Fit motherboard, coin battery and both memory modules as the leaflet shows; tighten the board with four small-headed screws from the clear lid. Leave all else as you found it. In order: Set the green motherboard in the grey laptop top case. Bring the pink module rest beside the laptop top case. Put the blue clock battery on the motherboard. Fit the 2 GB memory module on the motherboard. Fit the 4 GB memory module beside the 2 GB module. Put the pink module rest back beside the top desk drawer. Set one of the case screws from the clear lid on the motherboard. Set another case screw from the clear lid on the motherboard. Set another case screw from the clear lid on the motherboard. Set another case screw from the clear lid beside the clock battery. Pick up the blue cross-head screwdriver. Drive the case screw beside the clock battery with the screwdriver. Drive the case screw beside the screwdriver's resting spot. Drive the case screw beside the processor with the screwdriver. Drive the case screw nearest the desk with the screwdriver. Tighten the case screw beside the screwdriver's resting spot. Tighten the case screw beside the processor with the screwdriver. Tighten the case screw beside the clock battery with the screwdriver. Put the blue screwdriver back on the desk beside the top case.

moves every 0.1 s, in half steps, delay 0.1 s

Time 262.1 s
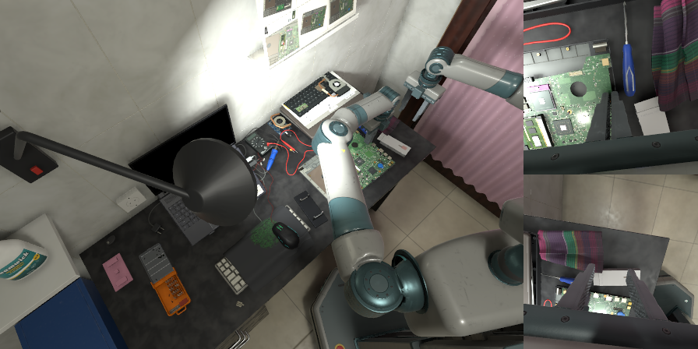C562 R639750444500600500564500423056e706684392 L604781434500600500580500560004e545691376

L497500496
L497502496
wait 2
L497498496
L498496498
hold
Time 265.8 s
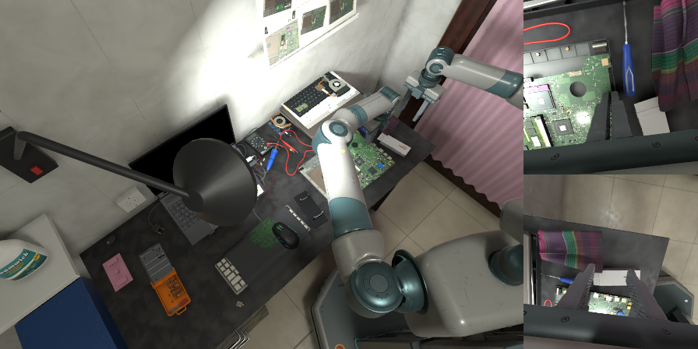C562 R639750444500600500564500423056e706684392 L604781434500600499580500560004e545692376

hold
L499496496
L499500496
L498502498
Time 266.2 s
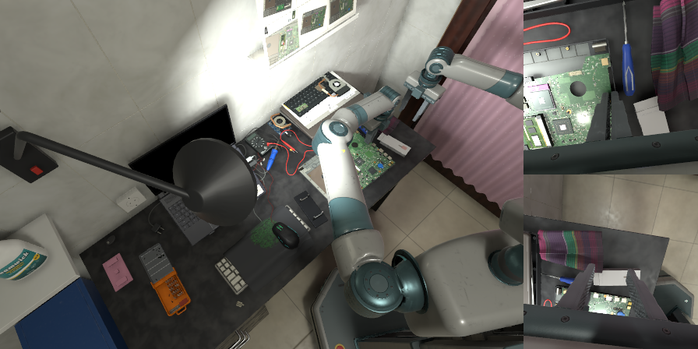C562 R639750444500600500564500423056e706684392 L605781434500600500580500560004e545691376

L498502498
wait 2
L499498496
L499496496
hold
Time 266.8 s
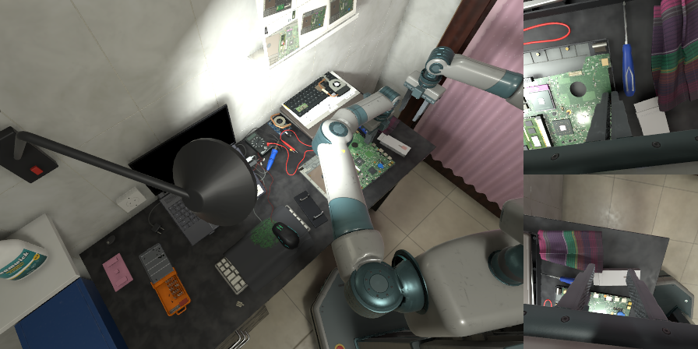C562 R639750444500600500564500423056e706684392 L605781434500600500580500560004e545692376

L497496496
hold
L497498496
L498500498
L498502498
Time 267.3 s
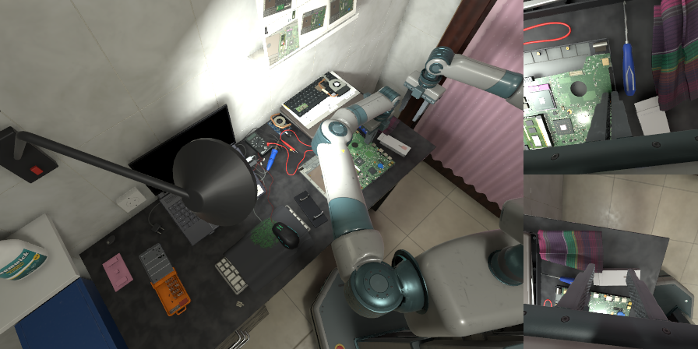C562 R639750444500600500564500423056e706684392 L605781434500600500580500560004e545692376

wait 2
L499498496
L500496498
hold
L500496500
hold
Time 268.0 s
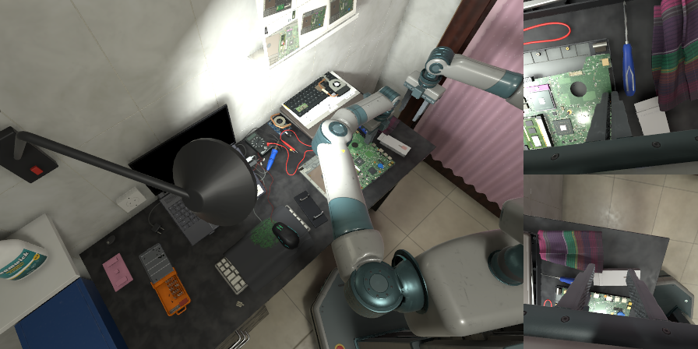C562 R639750444500600500564500423056e706684392 L605781434500600499580500560004e545692376

hold
L498500498
L498502498
hold
hold
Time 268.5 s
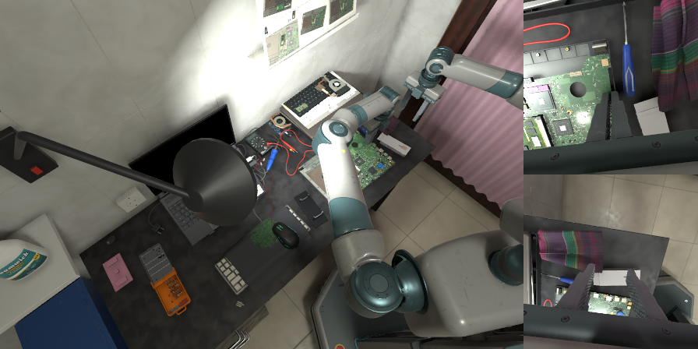C562 R639750444500600500564500423056e706684392 L605781434500600499580500560004e545692376

L500498498
L500496498
L499496496
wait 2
L497498496
L497500496
L499502496
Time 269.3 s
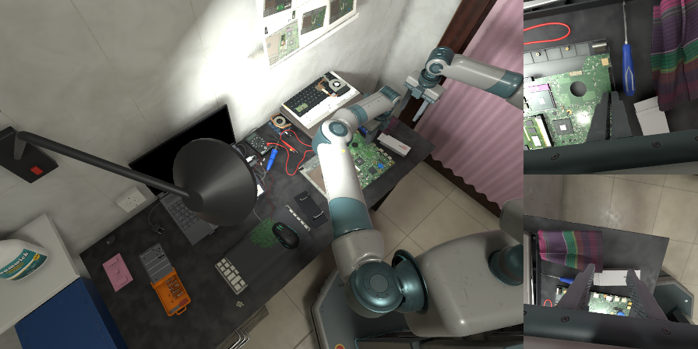C562 R639750444500600500564500423056e706684392 L605781434500600500580500560004e545692376

hold
hold
L500498498e510496500
L500496498e506496499
hold
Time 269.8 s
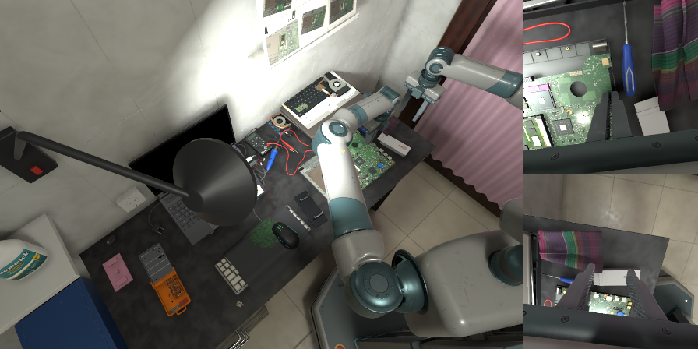C562 R639750444500600500564500423056e706684392 L605781434500600500580500560004e545691376

hold
L498498498
hold
L500500498
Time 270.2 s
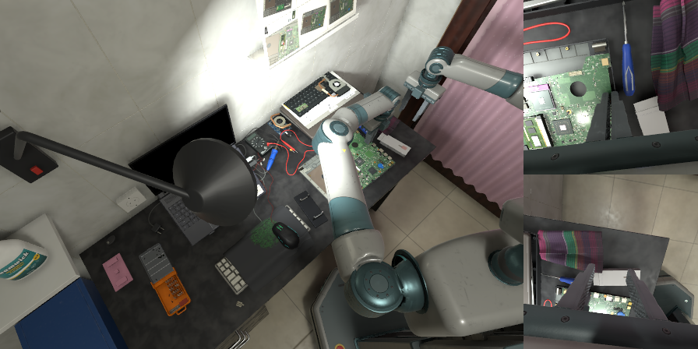C562 R639750444500600500564500423056e706684392 L605781434500600500580500560004e545691376

L500502498
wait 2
L498498498
L497496496
hold
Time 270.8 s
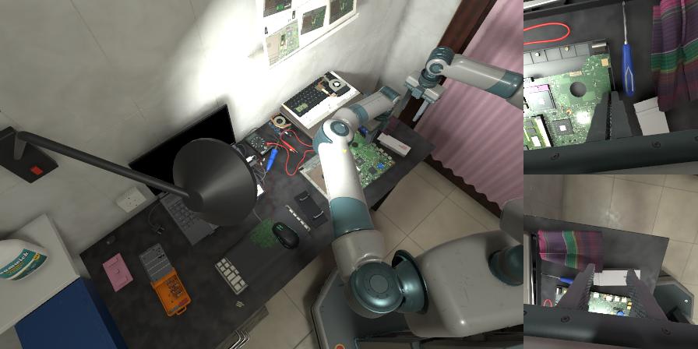C562 R639750444500600500564500423056e706684392 L605781434500600499580500560004e546691376

L497496494
hold
L497498496
L497500496
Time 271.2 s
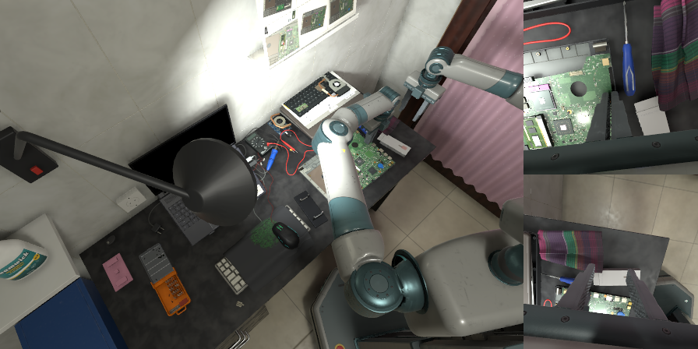C562 R639750444500600500564500423056e706684392 L604781434500600500580500560004e545691376

L498502498
hold
hold
hold
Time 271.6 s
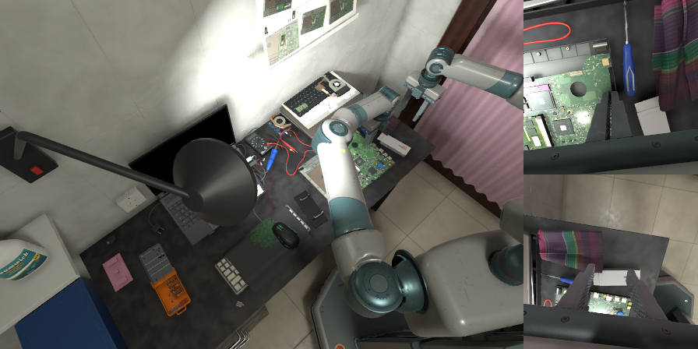C562 R639750444500600500564500423056e706684392 L604781434500600499580500560004e545691376

L499498496
L499496496
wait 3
L500498498
L500500498
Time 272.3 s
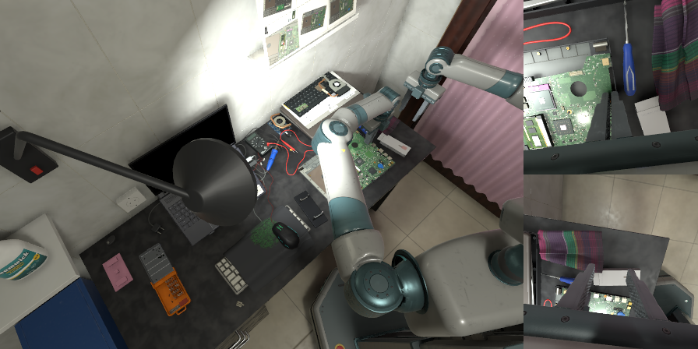C562 R639750444500600500564500423056e706684392 L604781434500600500580500560004e545691376

L500502498
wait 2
L498498498
L498496498
L500496498
L500496498
L500498498
hold
L500500498
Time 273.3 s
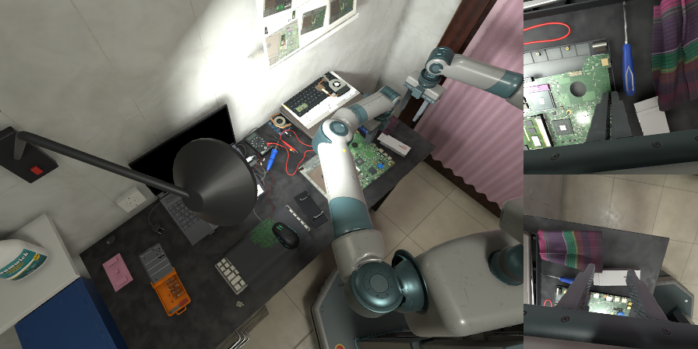C562 R639750444500600500564500423056e706684392 L605781434500600499580500560004e545691376

L500502498
hold
hold
L499498496
L499496496
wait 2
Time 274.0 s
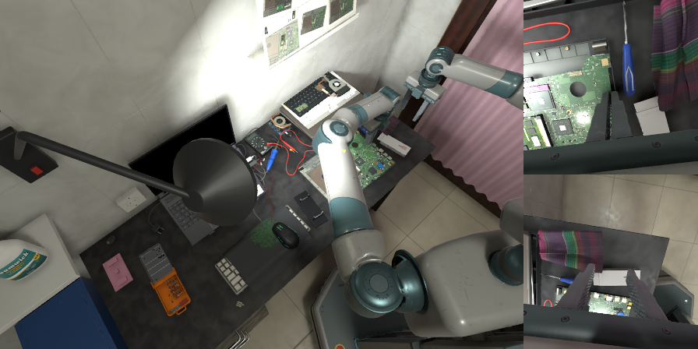C562 R639750444500600500564500423056e706684392 L605781434500600500580500560004e545691376

hold
L498498498
L498500498
L498502498
hold
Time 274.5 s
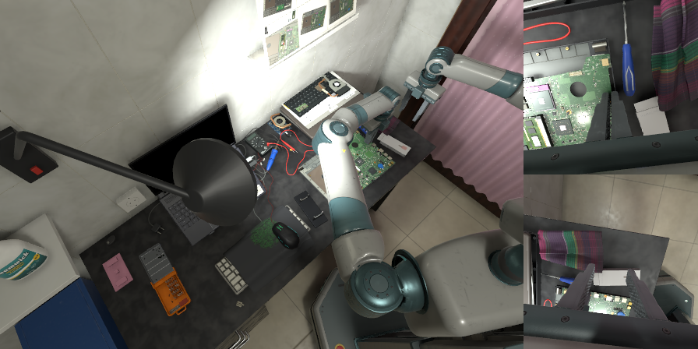C562 R639750444500600500564500423056e706684392 L605781434500600499580500560004e545691376

hold
L499498496
L499496496
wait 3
L498498498
L498500498
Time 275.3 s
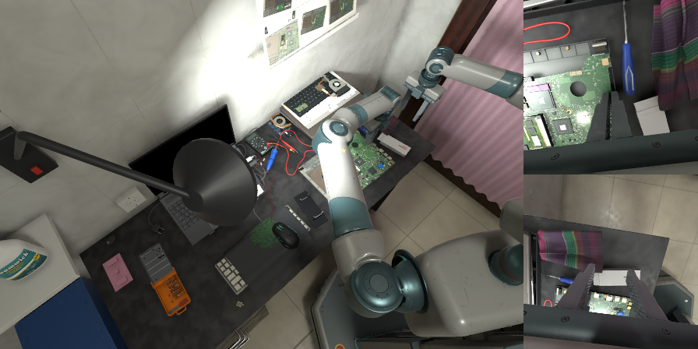C562 R639750444500600500564500423056e706684392 L605781434500600500580500560004e545691376

L500502498
hold
hold
L500498498
L500496498
